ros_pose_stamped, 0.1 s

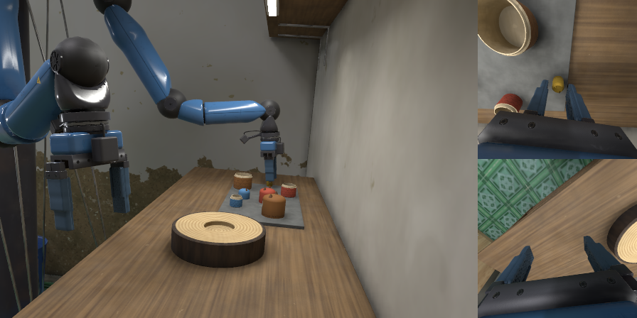R 454 -374 118, 14 -4 -99, 24 97 0, 94. L 592 390 44, 12 0 -99, 0 100 0, 35. Base. Camera 796 -844 309, -25 95 -17, 96 26 7
right_pose: {position: {x: 0.4543, y: -0.3744, z: 0.1176}, orientation: {x: 0.120, y: 0.990, z: -0.009, w: 0.074}}
right_gripper: {position: 0.0940}
left_pose: {position: {x: 0.5916, y: 0.3905, z: 0.0444}, orientation: {x: 0.001, y: 0.998, z: 0.002, w: 0.061}}
left_gripper: {position: 0.0345}
base: {forward: 0.0000, left: 0.0000, turn_left: 0.000}

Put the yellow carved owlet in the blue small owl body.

right_pose: {position: {x: 0.4543, y: -0.3745, z: 0.1178}, orientation: {x: 0.120, y: 0.990, z: -0.009, w: 0.074}}
left_pose: {position: {x: 0.5918, y: 0.3905, z: 0.0420}, orientation: {x: 0.001, y: 0.998, z: 0.003, w: 0.062}}
